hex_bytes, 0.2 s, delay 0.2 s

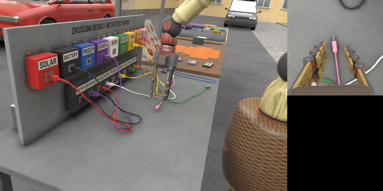R 95 369 879, -9 98 -20, -91 1 42, 40. Base. Camera 435, 3 39 92, 100 -8 0

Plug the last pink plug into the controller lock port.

7C88088A57F780D7D6DB1800800800
